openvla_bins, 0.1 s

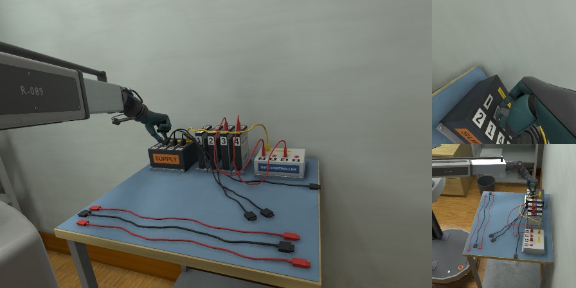R -198 -14 996, 46 86 22, 32 -40 86, 0, tips 14 35 121, 16 62 122, 7 33 70, -8 29 64, -18 31 56. Base. Camera 386, -9 -95 -31

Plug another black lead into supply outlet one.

128 128 128 128 128 128 0 128 128 128 128 128 128 128 128 128 128 128 128 128 128 128 128 128 128
